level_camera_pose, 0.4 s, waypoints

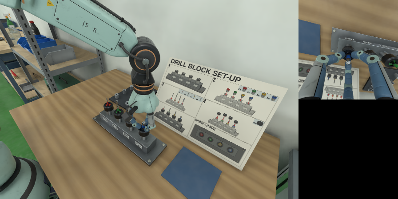R -14 366 343, -1 100 0, -53 -1 85, 19, tips 0 -18 147, 15 8 146, -15 9 146. Base. Camera 481, 1 59 80, 100 -1 0
R496591336499600500447499585019t500500500i500500500m500500500 B500500500

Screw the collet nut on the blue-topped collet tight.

R496593336499600501523500597019t500501499i500501500
